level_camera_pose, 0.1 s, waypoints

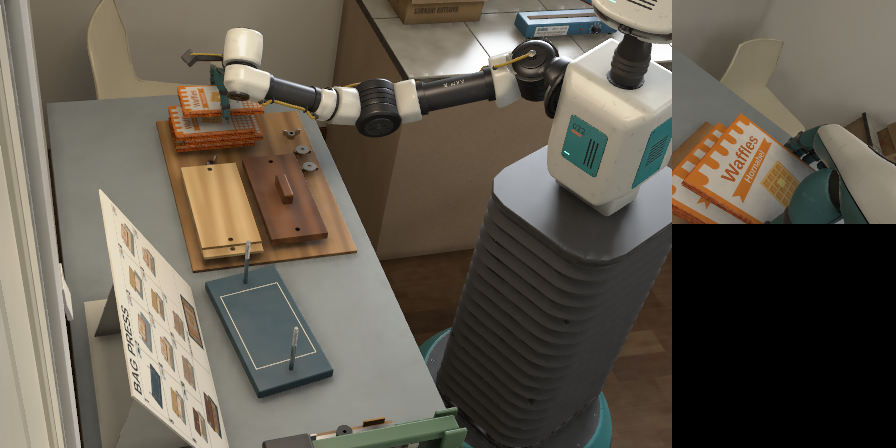R -115 1135 1633, -1 100 4, -29 -4 96, 91, tips 15 -6 125, 21 101 125, 4 100 126, -13 100 122, -28 95 107. Base. Camera 1251, 8 67 74, 99 -12 0
R471784658499600504471496596091t500500500i500500500m500500500r500500500l500500500 B500500500

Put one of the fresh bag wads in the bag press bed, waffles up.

R475776641499600503451497587077t500516503i500490502m500496500r500496500l499502499
